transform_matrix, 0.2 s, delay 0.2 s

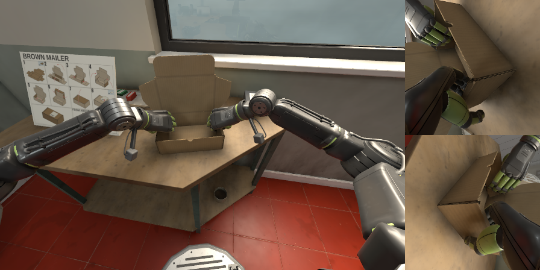R 542 -110 26, 54 2 -84, -4 100 0, 3, tips 14 36 124, 20 54 126, 3 54 125, -12 55 121, -28 54 109. L 542 118 43, 64 25 -73, -18 97 17, 44, tips 15 -18 124, 20 -79 126, 4 -75 125, -13 -76 121, -27 -78 109. Base. Head -5 44. Camera 100 -8 422, 72 -7 -69, -9 -100 0
right matrix: -0.840 -0.036 0.541 0.542 -0.032 0.999 0.017 -0.110 -0.541 -0.003 -0.841 0.026; gripper: 0.003; thumb: 0.014 0.036 0.124; index: 0.020 0.054 0.126; middle: 0.003 0.054 0.125; ring: -0.012 0.055 0.121; little: -0.028 0.054 0.109
left matrix: -0.746 -0.184 0.640 0.542 -0.026 0.968 0.248 0.118 -0.666 0.169 -0.727 0.043; gripper: 0.044; thumb: 0.015 -0.018 0.124; index: 0.020 -0.079 0.126; middle: 0.004 -0.075 0.125; ring: -0.013 -0.076 0.121; little: -0.027 -0.078 0.109
base: 0.000 0.000 0.000
head: -0.092 0.764

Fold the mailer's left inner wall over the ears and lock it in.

right matrix: -0.849 -0.033 0.527 0.542 -0.032 0.999 0.012 -0.111 -0.527 -0.007 -0.850 0.014; gripper: 0.000; thumb: 0.020 0.077 0.102; index: 0.019 0.031 0.115; middle: 0.005 0.043 0.119; ring: -0.012 0.051 0.119; little: -0.027 0.052 0.108
left matrix: -0.735 -0.221 0.641 0.544 -0.030 0.955 0.295 0.123 -0.678 0.197 -0.708 0.040; gripper: 0.041; index: 0.021 -0.073 0.125
